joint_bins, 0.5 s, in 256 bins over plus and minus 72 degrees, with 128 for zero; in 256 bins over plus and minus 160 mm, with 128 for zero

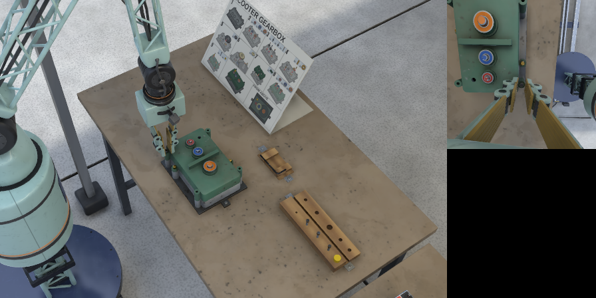R joints 17 32 145 -3 4 -96, 464 -131 108, -1 0 -100, -99 12 1, 18. Torso joints 154. Camera 6 -1146 1547, 33 50 -80, 84 -55 0

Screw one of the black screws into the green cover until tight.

128 128 128 131 127 52 26 128
